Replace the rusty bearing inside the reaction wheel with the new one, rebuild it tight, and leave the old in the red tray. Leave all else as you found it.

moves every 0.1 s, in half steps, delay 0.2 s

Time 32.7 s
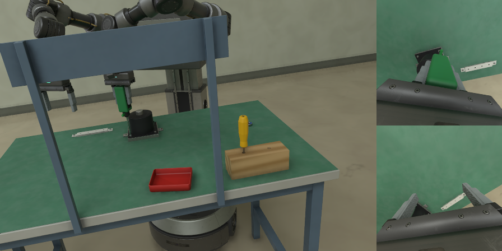C524 R368597530500600500405500532110e350509586 L423603551500600500405500532042e479507542

hold
hold
hold
hold
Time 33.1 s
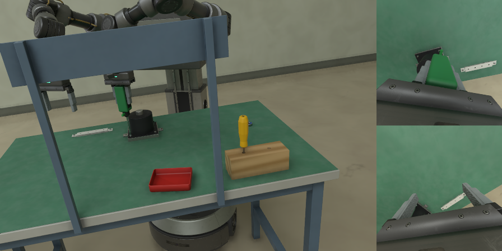C524 R368597530500600500405500532110e350509586 L423603551500600499405500532042e479506542

L498514499
hold
L500516500
hold
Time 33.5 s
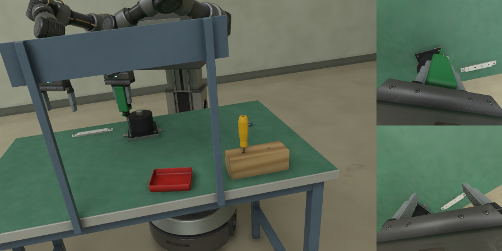C524 R368597530500600500405500532110e350509586 L423603551500600500405500532042e479506542

hold
hold
L500514500
L499512502
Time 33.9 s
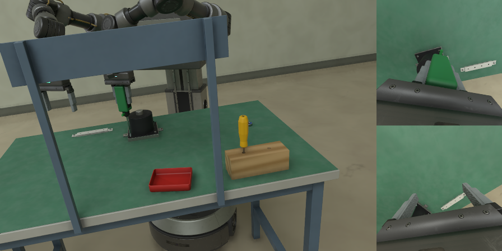C524 R368597530500600500405500532110e350509586 L423603551500600499405500532042e479506542

hold
hold
L500512500
hold
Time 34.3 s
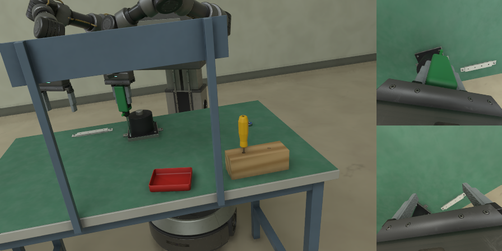C524 R368597530500600500405500532110e350509586 L423603551500600499405500532042e479506542

hold
hold
hold
L500508500
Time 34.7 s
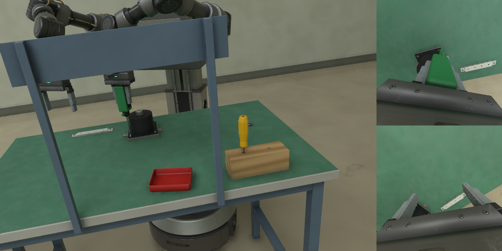C524 R368597530500600500405500532110e350509586 L423603551500600500405500532042e479506542

L500494500
L503478499
L521466489
L544466482
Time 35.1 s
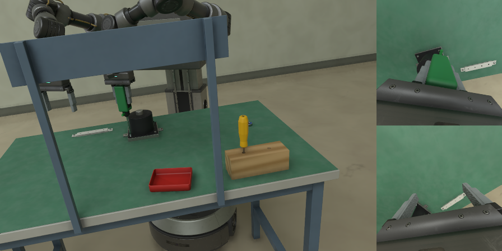C524 R368597529500600500405500532110e350509586 L423602551500600500405500532042e480505542

L570478484
L587488495e574478475
L590500517e569482479
L578508538e552492484
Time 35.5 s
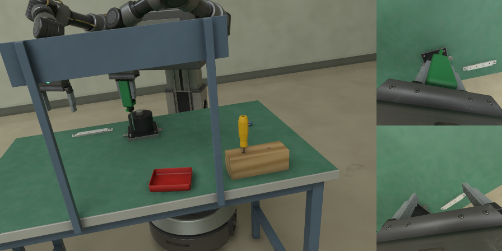C524 R368597530500600500405500532110e350509586 L434597548500600500405500532042e492501538

L552518541e526504488
L528524531e505512491
L512524514e494514494
L502522504
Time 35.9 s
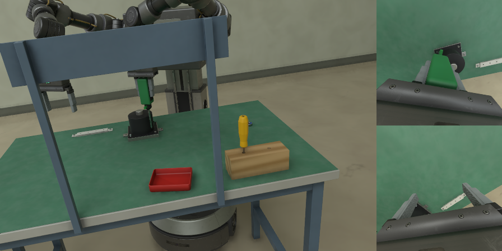C524 R368597530500600500405500532110e350509586 L448600554499600500405500532042e499501535

L500520500
L500520500
L499512502
hold
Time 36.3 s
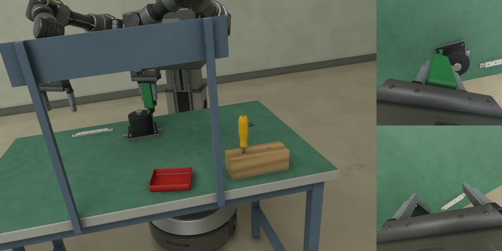C524 R368597529500600500405500532110e350509586 L449604555500600500405500532042e498503534

hold
hold
L500512500
hold
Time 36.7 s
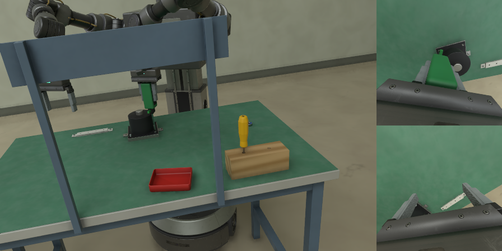C524 R368597530500600500405500532110e350509586 L449604555500600500405501532042e497503534

hold
hold
hold
hold
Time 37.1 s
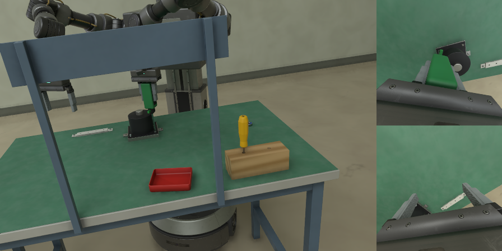C524 R368597530500600500405500532110e350509586 L449604555500600499405500532042e497503534

hold
hold
hold
hold
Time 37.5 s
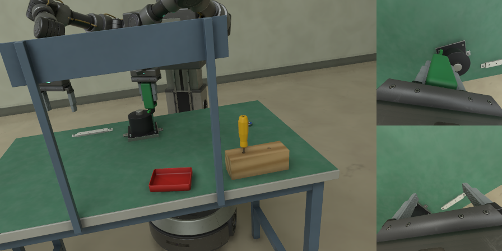C524 R368597530500600500405500532110e350509586 L449604555500600499405501532042e497503534

hold
L500514500
hold
hold
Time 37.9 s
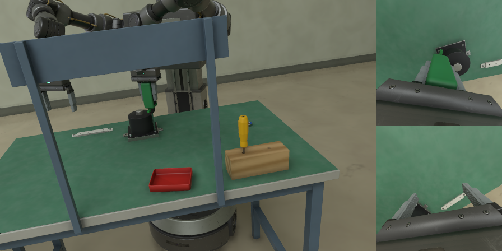C524 R368597530500600500405500532110e350509586 L449604555500600499405501532042e497503534

hold
hold
hold
L500514500
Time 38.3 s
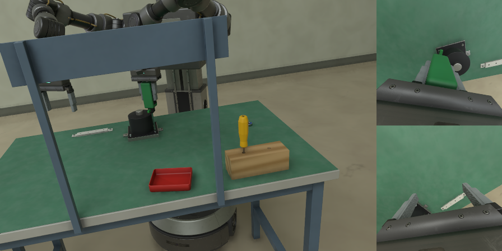C524 R368597530500600500405500532110e350509586 L449603556500600499405500532042e497503534

hold
hold
hold
hold
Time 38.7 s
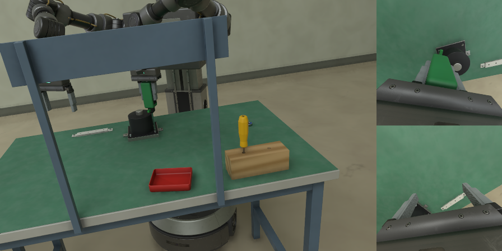C524 R368597530500600500405500532110e350509586 L449603555500600499405500532042e498503534

hold
hold
hold
hold
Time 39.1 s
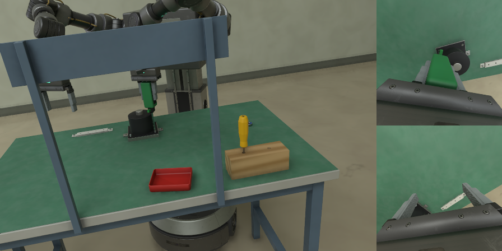C524 R368597530500600500405500532110e350509586 L449603556500600499405500532042e498503534

hold
hold
hold
hold
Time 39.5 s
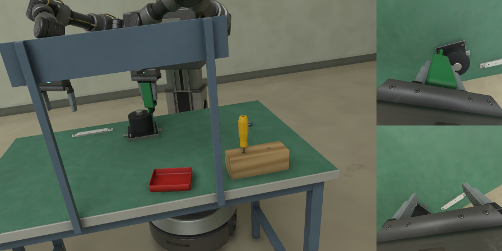C524 R368597530500600500405500532110e350509586 L449603556500600499405500532042e498503534

R502502501500502500460 L500510500
R517502515500514500460 L501490498
R537502532500530500460 L504464498
R558502554500546500460 L524438491
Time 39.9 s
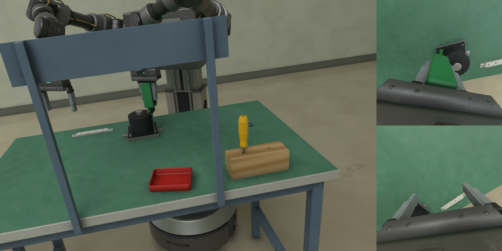C524 R369597530500600500406500534105e350509587 L449603555500600499405500532042e498503534

R572504570500558500460 L553430485
R580504576500562500460e491502506 L580444476e594458503
R581504575501564498465 L596462469e605470500
R582506573501566498500e512488496 L604478463e611486497
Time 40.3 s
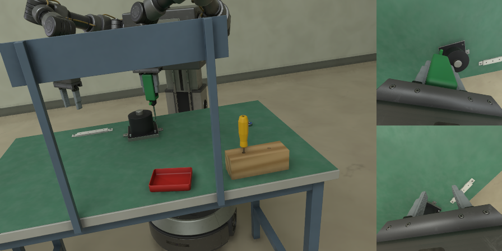C524 R381598542500600499423500564047e347509589 L456592553500600500405500532042e512494535

R580510572503566499500e525480489 L604488463e613498498
R579512574503564499500e532486482 L603494464e613504503
R578514575501566498500 L605496465e611508509
R578522573501566498500 L605496465e613512515
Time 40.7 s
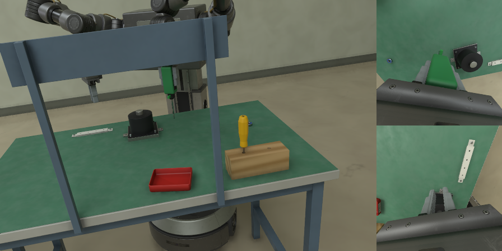C524 R398599557500600500461500592019e351507587 L477588545499600500405499532042e537493535

R575534569501564498500 L603496464e610518520
R564554560503564499500 L603496464e608522526
R551574547503560499500 L601498465e601524531
R528592527500544500500 L580498472e578522529
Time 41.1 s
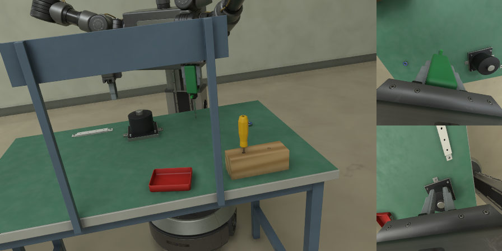C524 R414605572500600499507501600019e361510579 L499587538499600500405499532042e561497539

R510600511500524500500 L556498480e552516522
R498604503 L528496489
R495600501e497606482
R497578501 L497498501
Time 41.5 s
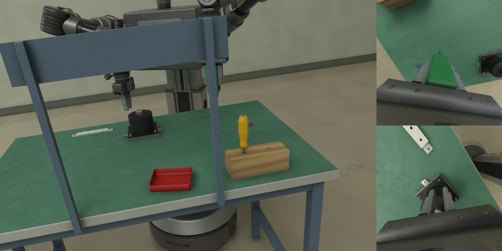C524 R420624577500600500533500594019e367528570 L515587532499600500405499532042e574500543

R499550502
R502524501
hold
R500500500
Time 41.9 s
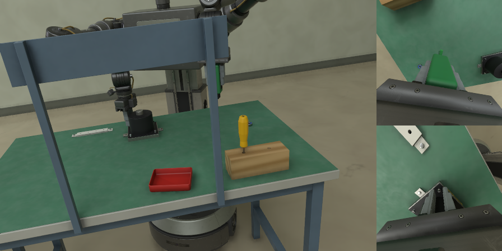C524 R419639577500600501533499594019e367541569 L515587532500600500405500532042e573500543

hold
hold
hold
R500498500500500500481
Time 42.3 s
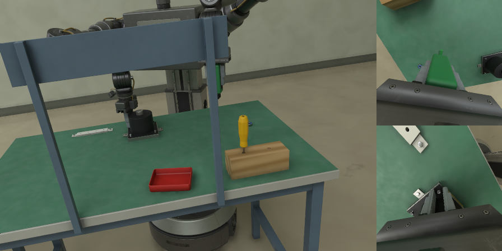C524 R419639577500600500533500594019e367541569 L515587532500600500405500532042e573500543

hold
hold
hold
hold
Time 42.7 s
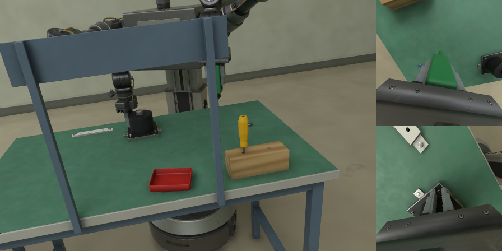C524 R419639577500600500533500594008e366541569 L515587532500600500405500532042e573500543

hold
R499490502
R498472503
R487462511
R469468524
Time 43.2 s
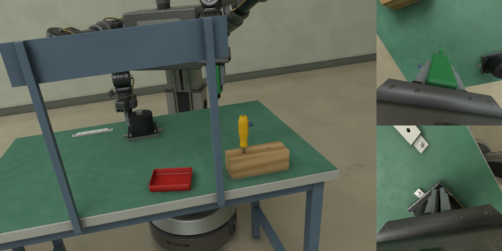C524 R419637577500600500533500594008e366539569 L515587532500600500405500532042e573500543

R455482524500496500500
R447492515500490500500
R432494503500482500500
R409494496500470500500
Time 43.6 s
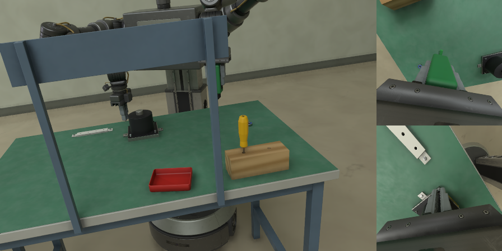C524 R411632581500600500530500595008e358535574 L515587532500600500405500532042e573500543

R393492491500464500500e397486581
R387492490500462500500
R384494491500460500500
R387498490500458500500
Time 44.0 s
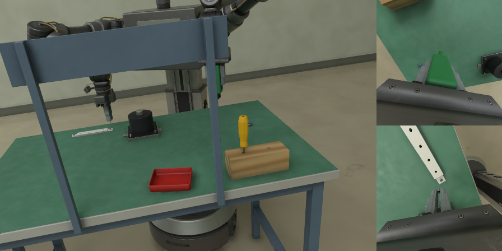C524 R390630579500600500507500600008e337532590 L515587532500600500405500532042e573500543

R391504490499460502500
R396516491499460502500e451508573
R420528493499468502500e467512550
R454538495500478500500
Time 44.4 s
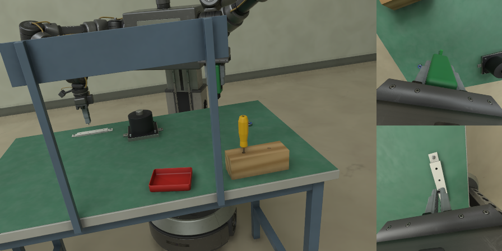C524 R367632577500600500478500598008e323534608 L515587532500600500405500532042e573500543

R482534499
R497518501499496502500
hold
hold
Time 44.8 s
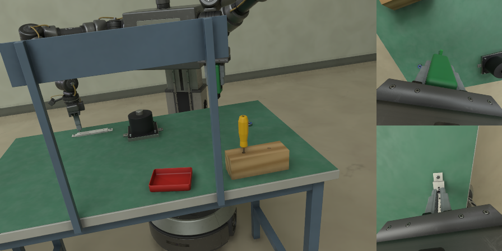C524 R360638576500600500468500595008e321537611 L515587532500600500405500532042e573500543

hold
R502506501
R502512501
R502514501
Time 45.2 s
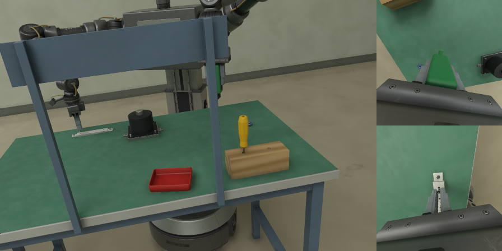C524 R361638577500600500468500595008e321538611 L515587532500600500405500532042e573500543

R500512500
R500512500
R500512500
R500508500
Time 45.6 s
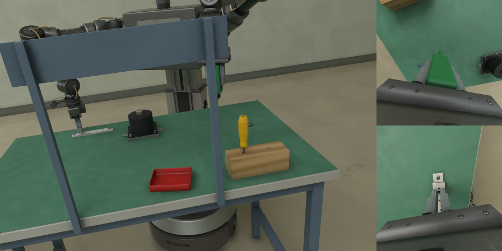C524 R361641577500600500468500595008e321540610 L515587532500600500405500532042e573500543

hold
hold
R500502500501500498510
hold
hold
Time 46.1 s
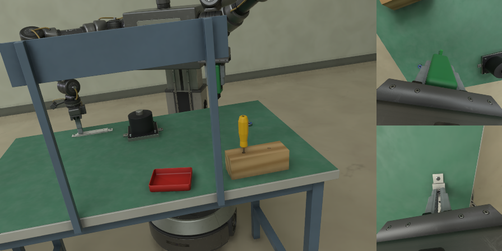C524 R361642577500600500468500595008e321540610 L515587532500600500405500532042e573500543

hold
R502488501
R502468501500498500500
R517454491500490500500
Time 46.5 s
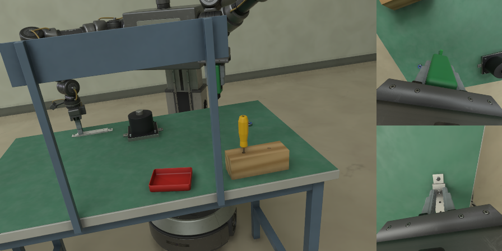C524 R361641577500600501468500595018e321540610 L515587532500600500405500532042e573500543

R541452478500482500500
R567462463500476500500e542468439
R584476455500472500500e557476422
R591490450500470500500e568488415
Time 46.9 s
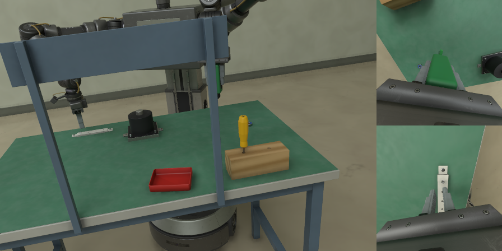C524 R369632572501600500457500590018e326534604 L515587533500600500405500532042e573500543

R594496449500470500500
R593500451500470500500
R593502451498472499500
R595502452498470499500
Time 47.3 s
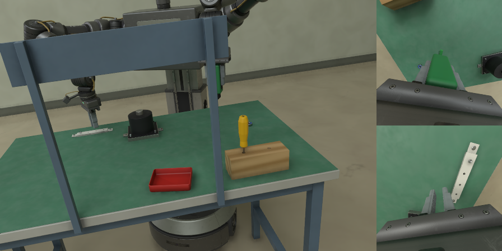C524 R388631562500600501439500579018e341532586 L515587532500600500405500532042e573500543

R593502451500470500500e589500437
R593504451500472500500e590498444
R590504452498472499500
R575504466498476499500
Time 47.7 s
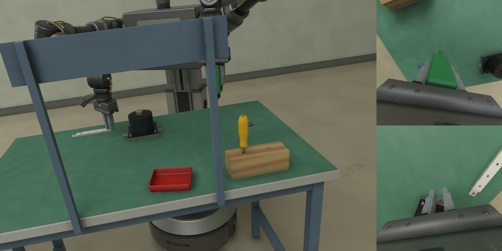C524 R408632551500600501424500564018e359533573 L515587532500600500405500532042e573500543

R553500485500486500500
R536506510500494500500
R528518527
R520528529
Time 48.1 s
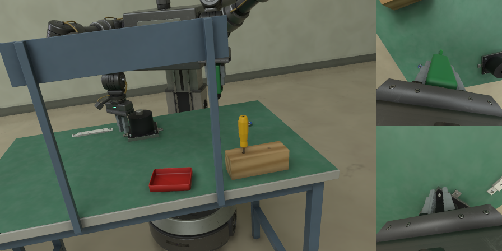C524 R420633547500600501416499555018e371534567 L515587532500600500405500532042e573500543

R510534515
R503530507
R501516503
hold
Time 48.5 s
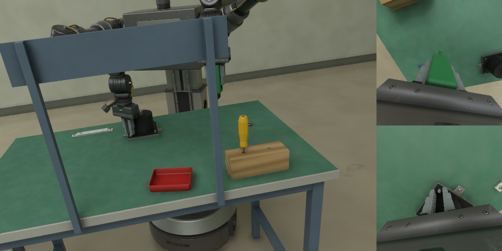C524 R423639551500600500416500555018e373539566 L515587532500600500405500532042e573500543

hold
hold
hold
R498500499500500500482
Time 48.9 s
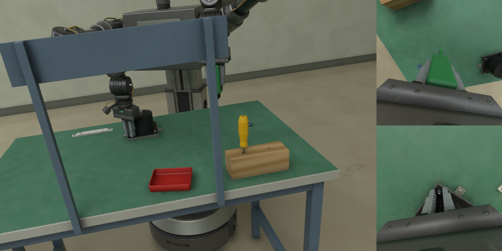C524 R423639551500600500416500555018e373540566 L515587532500600500405500532042e573500543

hold
hold
hold
hold
hold
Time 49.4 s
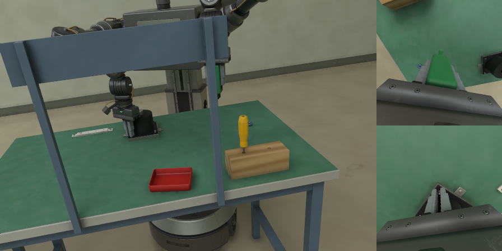C524 R423639551500600500416500555008e373540566 L515587532500600500405500532042e573500543

R500490500
R498472499
R492462490
R482466475
R472478473500496500500
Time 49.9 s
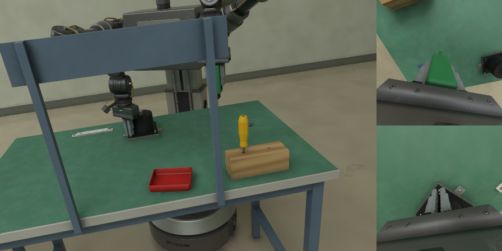C524 R423636551500600500416500555008e372536567 L515587532500600500405500532042e573500543

R463490487500492500500
R451496512498486499500e457482521
R431494537498476499500e435480533
R416492554500468500500
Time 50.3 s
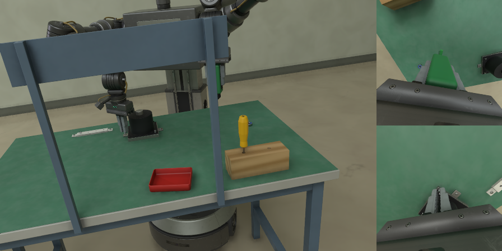C524 R417632547500600500414500551008e366533570 L515587532500600500405500532042e573500543

R410492560500466500500
R408494563500466500500
R409496562502466501500
R407496561502466501500e423488570
